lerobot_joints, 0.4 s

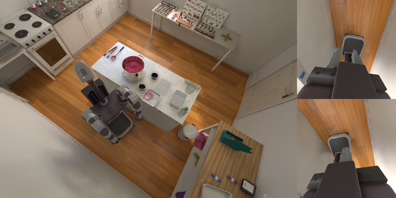R joints -3 8 53 105 0 14 2, 341 -173 129, 0 0 -100, 1 -100 0, 0. L joints -2 15 40 115 1 10 2, 338 179 132, 0 0 -100, 1 -100 0, 38. Torso joints 777. Base. Camera 610 -89 1635, -23 33 -91, 70 71 8
{"right_j1.pos": -3.1, "right_j2.pos": 7.6, "right_j3.pos": 52.6, "right_j4.pos": 105.1, "right_j5.pos": 0.4, "right_j6.pos": 14.4, "right_j7.pos": 2.1, "right_grip.pos": 0, "left_j1.pos": -2.0, "left_j2.pos": 15.3, "left_j3.pos": 39.6, "left_j4.pos": 114.7, "left_j5.pos": 0.9, "left_j6.pos": 10.0, "left_j7.pos": 1.6, "left_grip.pos": 41, "t1.pos": 776.8, "forward.pos": 0.0, "left.pos": 0.0, "turn_left.pos": 0.0}

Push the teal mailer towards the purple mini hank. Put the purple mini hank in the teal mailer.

{"right_j1.pos": -3.0, "right_j2.pos": 7.5, "right_j3.pos": 52.7, "right_j4.pos": 105.2, "right_j5.pos": 0.6, "right_j6.pos": 14.3, "right_j7.pos": 1.8, "right_grip.pos": 0, "left_j1.pos": -2.1, "left_j2.pos": 15.2, "left_j3.pos": 39.6, "left_j4.pos": 114.8, "left_j5.pos": 0.7, "left_j6.pos": 10.0, "left_j7.pos": 1.9, "left_grip.pos": 41, "t1.pos": 776.8, "forward.pos": 13.4, "left.pos": 8.3, "turn_left.pos": 0.6}
